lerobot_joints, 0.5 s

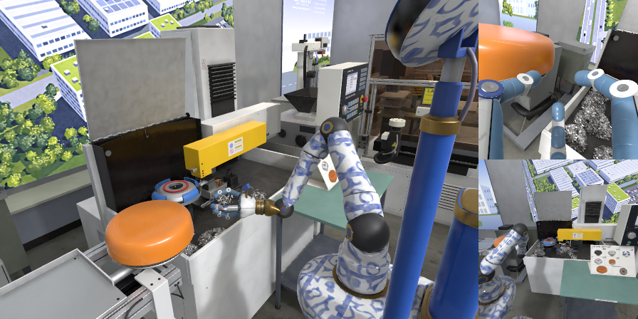R joints 49 45 42 136 -48 -66 96, 574 80 386, 84 54 3, 52 -79 -34, 48, tips 0 -32 146, 27 16 146, -28 16 147. Torso joints 559. Base. Camera -100 743 947, 59 -71 -38, -78 -63 -4
{"j1.pos": 48.9, "j2.pos": 45.2, "j3.pos": 42.0, "j4.pos": 136.2, "j5.pos": -48.3, "j6.pos": -65.9, "j7.pos": 96.0, "grip.pos": 34, "thumb_x.pos": 0.0, "thumb_y.pos": -32.0, "thumb_z.pos": 146.4, "index_x.pos": 27.4, "index_y.pos": 15.7, "index_z.pos": 146.4, "middle_x.pos": -27.9, "middle_y.pos": 16.1, "middle_z.pos": 146.6, "t1.pos": 558.9, "forward.pos": 0.0, "left.pos": 0.0, "turn_left.pos": 0.0}

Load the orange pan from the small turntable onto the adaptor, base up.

{"j1.pos": 41.6, "j2.pos": 68.1, "j3.pos": 40.3, "j4.pos": 134.6, "j5.pos": -62.4, "j6.pos": -82.1, "j7.pos": 88.4, "grip.pos": 34, "thumb_x.pos": 0.0, "thumb_y.pos": -31.5, "thumb_z.pos": 146.6, "index_x.pos": 27.4, "index_y.pos": 15.8, "index_z.pos": 146.5, "middle_x.pos": -27.8, "middle_y.pos": 15.6, "middle_z.pos": 146.7, "t1.pos": 559.0, "forward.pos": -0.3, "left.pos": 0.1, "turn_left.pos": 0.0}
